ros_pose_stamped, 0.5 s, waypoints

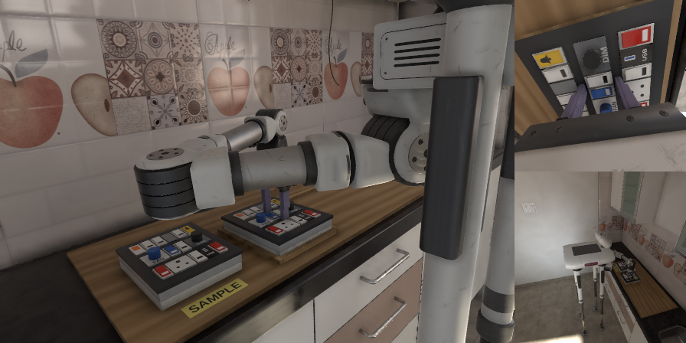R 571 -35 891, 0 0 -100, -100 2 0, 51. Base. Camera 7 514 1219, 72 -64 -27, -67 -74 -7
pose: {position: {x: 0.5713, y: -0.0348, z: 0.8909}, orientation: {x: -0.700, y: 0.714, z: 0.001, w: 0.000}}
gripper: {position: 0.0515}
base: {forward: 0.0000, left: 0.0000, turn_left: 0.000}

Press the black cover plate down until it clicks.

pose: {position: {x: 0.5722, y: -0.0187, z: 0.9850}, orientation: {x: -0.698, y: 0.712, z: -0.049, w: -0.054}}
gripper: {position: 0.0890}
base: {forward: 0.0001, left: 0.0000, turn_left: 0.000}
